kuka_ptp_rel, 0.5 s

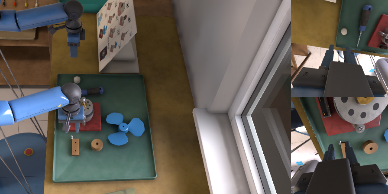R joints -26 -13 99 0 -86 -64, 322 -98 69, 0 0 -100, 100 -1 0, 31. L joints 3 -16 121 0 -105 -3, 329 228 177, 0 0 -100, 0 -100 0, 31. Torso joints 828. Base. Camera 353 -1001 1399, 16 62 -77, 99 -10 13

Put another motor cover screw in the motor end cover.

R: PTP_REL {A1 -0.01, A2 1.21, A3 -7.12, A4 0.00, A5 5.92, A6 0.00}
